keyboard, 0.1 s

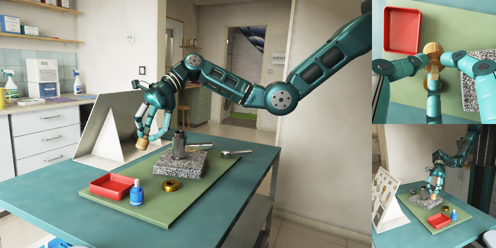R -111 206 753, -36 93 2, 71 25 66, 20, tips 0 -17 152, 16 9 153, -17 10 153. Camera 371, 1 22 97, 100 -4 0

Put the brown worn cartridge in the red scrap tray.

> a12 f11 s16 k1 e2 l2 x15
